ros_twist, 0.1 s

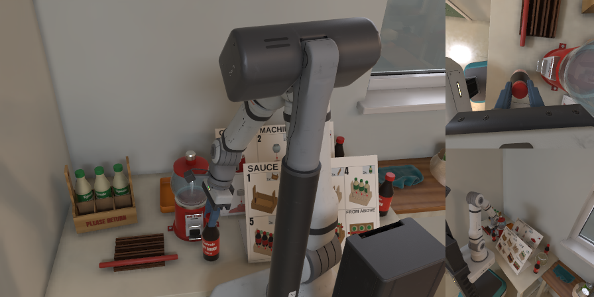R 355 124 157, 1 21 -98, 100 -4 0, 28. Base. Camera -440 413 943, 78 -32 -54, -37 -93 1

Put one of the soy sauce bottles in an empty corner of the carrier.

twist: {linear: {x: 0.000, y: 0.020, z: 0.101}, angular: {x: 0.00, y: 0.04, z: -0.08}}
gripper: {position: 0.000}
cmd_vel: {linear: {x: 0.000, y: 0.000}, angular: {z: 0.00}}
